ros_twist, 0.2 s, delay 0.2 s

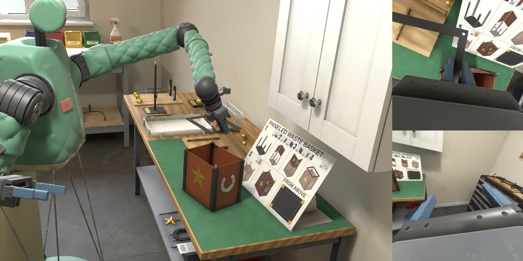R 346 -628 340, 100 3 -7, 6 -91 42, 110. L 747 77 256, 39 29 -88, 58 -82 -1, 18. Camera 726 -1422 846, -6 93 -37, 100 8 5

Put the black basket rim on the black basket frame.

right_twist: {linear: {x: 0.002, y: 0.000, z: -0.001}, angular: {x: 0.00, y: 0.00, z: 0.00}}
right_gripper: {position: 0.110}
left_twist: {linear: {x: 0.033, y: -0.228, z: -0.032}, angular: {x: 0.01, y: 0.01, z: 0.13}}
left_gripper: {position: 0.000}
